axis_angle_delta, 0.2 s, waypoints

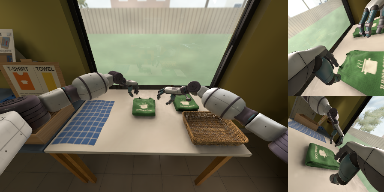R 864 -160 98, 19 35 -92, 44 80 40, 60, tips 21 18 153, 30 98 155, 5 99 154. L 953 89 102, 10 -9 -99, -77 62 -14, 28, tips 22 -34 153, 30 -82 155, 6 -82 154. Base. Head 0 35. Camera 233 0 581, 82 0 -57, 0 -100 0

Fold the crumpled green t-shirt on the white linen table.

right position: -1.5 0.3 -0.2; rotation: 0.90 -0.30 0.30 1.7; gripper: 6.1; thumb: 0.0 0.0 0.0; index: 0.0 0.0 0.0; middle: 0.0 0.0 0.0
left position: -2.6 1.1 -0.3; rotation: -0.55 -0.34 -0.76 7.2; gripper: 2.7; thumb: 0.0 0.0 0.0; index: 0.0 0.0 0.0; middle: 0.0 0.0 0.0
base: 0.0 0.0 0.0
